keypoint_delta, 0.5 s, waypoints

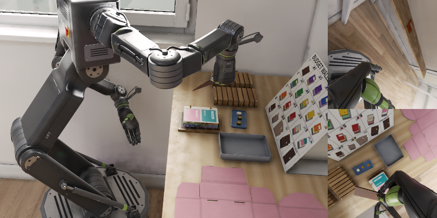R 223 625 1289, -18 62 77, 18 79 -59, 0, tips 15 38 125, 18 51 125, 7 45 63, -10 43 56, -22 42 51. L -112 1008 1490, 2 8 -100, -54 -84 -7, 96, tips 15 12 123, 21 -106 124, 4 -106 125, -13 -107 122, -28 -104 102. Base. Camera 1616, 2 51 86, 100 -3 0

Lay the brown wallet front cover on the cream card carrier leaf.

R387627401593413536582420550t503517494i501492497m500499501r500500500l501500500 L500500500 B500500500
